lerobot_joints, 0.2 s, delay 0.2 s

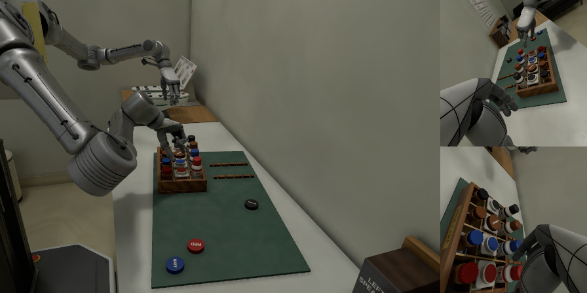R joints 34 47 -72 128 3 -72 35, 520 -124 150, 32 -28 -90, 67 74 0, 37, tips 13 14 134, 16 87 135, 7 47 80, -11 44 71. L joints 24 56 -19 110 84 -75 -34, 573 310 211, 0 0 -100, -34 94 0, 60, tips 12 -13 134, 26 -89 136, 7 -89 135, -11 -44 71. Torso joints 818. Base. Camera 310 -1050 636, 33 84 -43, 94 -34 7
{"right_j1.pos": 34.1, "right_j2.pos": 47.0, "right_j3.pos": -72.2, "right_j4.pos": 128.4, "right_j5.pos": 3.3, "right_j6.pos": -72.3, "right_j7.pos": 34.9, "right_grip.pos": 35, "right_thumb_x.pos": 12.6, "right_thumb_y.pos": 14.1, "right_thumb_z.pos": 133.8, "right_index_x.pos": 16.0, "right_index_y.pos": 86.8, "right_index_z.pos": 135.5, "right_middle_x.pos": 7.1, "right_middle_y.pos": 47.0, "right_middle_z.pos": 79.6, "right_ring_x.pos": -10.6, "right_ring_y.pos": 43.8, "right_ring_z.pos": 71.4, "left_j1.pos": 24.1, "left_j2.pos": 55.6, "left_j3.pos": -19.1, "left_j4.pos": 110.4, "left_j5.pos": 83.8, "left_j6.pos": -75.3, "left_j7.pos": -33.7, "left_grip.pos": 58, "left_thumb_x.pos": 12.4, "left_thumb_y.pos": -13.0, "left_thumb_z.pos": 133.7, "left_index_x.pos": 25.6, "left_index_y.pos": -89.1, "left_index_z.pos": 135.6, "left_middle_x.pos": 6.9, "left_middle_y.pos": -88.6, "left_middle_z.pos": 135.1, "left_ring_x.pos": -11.1, "left_ring_y.pos": -43.9, "left_ring_z.pos": 71.5, "t1.pos": 817.6, "forward.pos": 0.0, "left.pos": 0.0, "turn_left.pos": 0.0}

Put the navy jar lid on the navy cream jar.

{"right_j1.pos": 25.6, "right_j2.pos": 63.1, "right_j3.pos": -68.0, "right_j4.pos": 133.3, "right_j5.pos": 2.1, "right_j6.pos": -61.2, "right_j7.pos": 36.0, "right_grip.pos": 35, "right_thumb_x.pos": 12.5, "right_thumb_y.pos": 14.0, "right_thumb_z.pos": 133.7, "right_index_x.pos": 16.0, "right_index_y.pos": 86.5, "right_index_z.pos": 135.5, "right_middle_x.pos": 7.1, "right_middle_y.pos": 47.0, "right_middle_z.pos": 80.6, "right_ring_x.pos": -10.6, "right_ring_y.pos": 43.7, "right_ring_z.pos": 71.5, "left_j1.pos": 24.2, "left_j2.pos": 55.6, "left_j3.pos": -19.1, "left_j4.pos": 110.4, "left_j5.pos": 83.8, "left_j6.pos": -75.4, "left_j7.pos": -33.6, "left_grip.pos": 58, "left_thumb_x.pos": 12.7, "left_thumb_y.pos": -12.9, "left_thumb_z.pos": 133.7, "left_index_x.pos": 25.5, "left_index_y.pos": -89.4, "left_index_z.pos": 135.3, "left_middle_x.pos": 6.6, "left_middle_y.pos": -88.9, "left_middle_z.pos": 134.8, "left_ring_x.pos": -11.1, "left_ring_y.pos": -43.9, "left_ring_z.pos": 71.6, "t1.pos": 816.9, "forward.pos": 0.0, "left.pos": 0.0, "turn_left.pos": 0.0}
